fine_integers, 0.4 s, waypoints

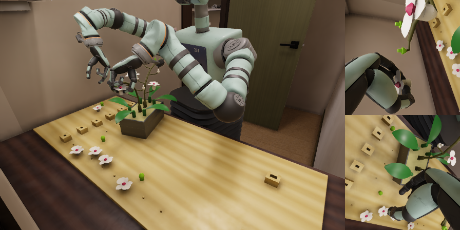R 576 -48 246, 62 19 -76, -78 19 -59, 17, tips 13 19 105, 12 61 105, 6 36 62. L 575 185 260, 45 34 -83, -71 69 -10, 3, tips 15 -26 90, 16 -47 92, 5 -37 54. Base. Camera 759 692 474, -52 -70 -49, -80 61 -3
57569,-4756,24609,-16340,18570,-3727,1736,1314,1859,10456,1242,6103,10502,571,3608,6212,57458,18533,25981,-10271,23373,1884,343,1455,-2606,9013,1572,-4741,9200,528,-3677,5439,0,0,0

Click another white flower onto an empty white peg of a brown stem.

57564,-4776,24613,-16337,18568,-3730,1766,1326,1847,10458,1235,6086,10502,569,3613,6228,51736,12075,30850,-7871,23981,1171,0,1533,-2918,8945,1615,-4306,8990,525,-3679,5430,-5,8,1
